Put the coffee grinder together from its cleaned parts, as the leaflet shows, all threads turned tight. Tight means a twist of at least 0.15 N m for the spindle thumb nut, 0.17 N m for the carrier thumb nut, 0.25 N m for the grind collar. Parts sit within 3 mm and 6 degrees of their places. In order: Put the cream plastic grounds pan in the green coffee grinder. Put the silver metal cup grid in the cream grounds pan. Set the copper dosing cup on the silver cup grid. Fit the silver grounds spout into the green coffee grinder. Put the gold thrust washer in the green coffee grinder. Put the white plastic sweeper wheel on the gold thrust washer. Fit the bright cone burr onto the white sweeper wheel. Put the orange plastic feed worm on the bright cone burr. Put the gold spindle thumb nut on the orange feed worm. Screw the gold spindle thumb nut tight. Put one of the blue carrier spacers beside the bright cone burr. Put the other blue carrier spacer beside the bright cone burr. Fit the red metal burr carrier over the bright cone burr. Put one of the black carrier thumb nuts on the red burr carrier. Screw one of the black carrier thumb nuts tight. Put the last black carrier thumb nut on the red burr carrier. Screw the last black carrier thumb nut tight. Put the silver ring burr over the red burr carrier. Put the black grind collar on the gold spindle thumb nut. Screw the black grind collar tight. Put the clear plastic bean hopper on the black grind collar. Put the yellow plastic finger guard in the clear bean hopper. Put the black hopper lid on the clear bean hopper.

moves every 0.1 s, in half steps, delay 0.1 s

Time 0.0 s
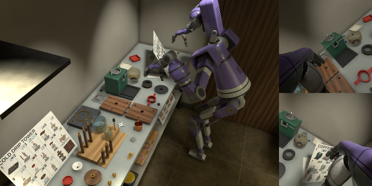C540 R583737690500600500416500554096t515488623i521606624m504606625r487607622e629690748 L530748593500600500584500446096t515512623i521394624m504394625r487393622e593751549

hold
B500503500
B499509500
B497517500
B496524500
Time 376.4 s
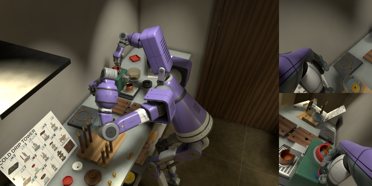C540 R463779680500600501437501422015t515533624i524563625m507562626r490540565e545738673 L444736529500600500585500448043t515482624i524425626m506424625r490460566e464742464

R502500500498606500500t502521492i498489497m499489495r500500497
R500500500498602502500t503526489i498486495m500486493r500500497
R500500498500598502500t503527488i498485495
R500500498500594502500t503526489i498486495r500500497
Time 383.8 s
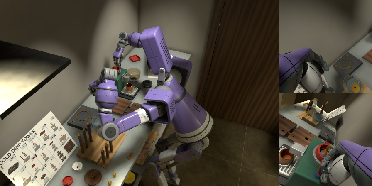C540 R463779680500600500441500419010t511534623i525561625m506557624r490540561e542736672 L444736529500600500585500448043t515482624i524425626m506424625r490460566e464743465

R502502500500548500500t510530486
R500502498500546502500
R500502498500536502500t510529487r500501498
hold
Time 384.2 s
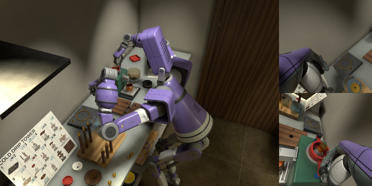C540 R463779680500600500417500444010t511534623i525561625m506557623r490541558e552736674 L444736529500600500585500448043t515482624i524425626m506424625r490460566e464743465

Rt511528488m500491496r500501498
hold
Rt511527488i496485494m500492496r500501499
Rt505514495i498492497m500496498
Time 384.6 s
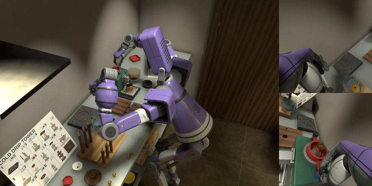C540 R463779680499600500415500447010t513534624i525561625m506557624r490542556e552736674 L444736529500600500585500448043t515482624i524425626m506424625r490460566e464743465

R498502496t499500500i500499500m499500500r500500501
R496504494t499500500i501501500m500501500r500499501
Rt499500500i500502500m500502500
Rt500500499i500504500m500503500
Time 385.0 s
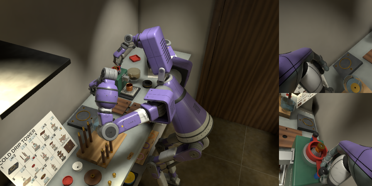C540 R463779679499600500415500447014t512530624i525561624m506558624r490542557e552736674 L444736529500600500585500448043t515482624i524425626m506424625r490460566e464743465

Rt500500499i500504500m500503500
R500502500500480498500t502497500i500507501m500506501r500499503e480492496
R500502500500450498500t503497500i500508501r500499505
R498502500500428500500t504498500i499508501m500505501r500499505
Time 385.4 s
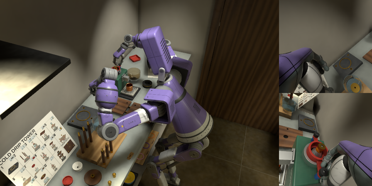C540 R463779679500600500422500438021t512528624i524566624m506563624r490541558e547736673 L445736529500600500585501448043t515482624i524425626m506424625r490460566e464743465

R500502500500422500500i499507501r500499506
R500502498500440500500
R500502496500470498500t500500501r500500503
Rm501501501
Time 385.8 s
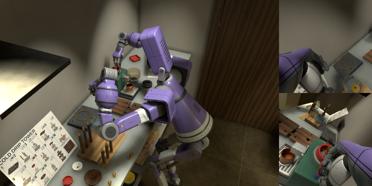C540 R462779679499600499458499409026t515527624i523570625m506566625r490540565e532736668 L444736529500600500585500448043t515482624i524425626m506424625r490460566e464743465

Ri501503502r500500501
Rt500501500
R502504500t500506499i501497500m500495500
R504504504502502500500t500506500i500493500
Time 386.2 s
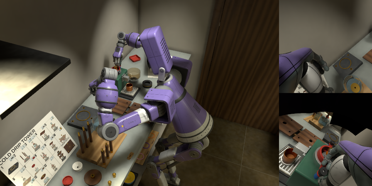C540 R463779679500600499460499408025t515528625i523570626m507565626r490540566e532736668 L444736529500600500585500448043t515482624i524425626m506424625r490460566e464743465

Rt500505500i500492499m500494500
Rt500499500m500495500
R500506502i500492499
Rt501509498i500497499m500497498
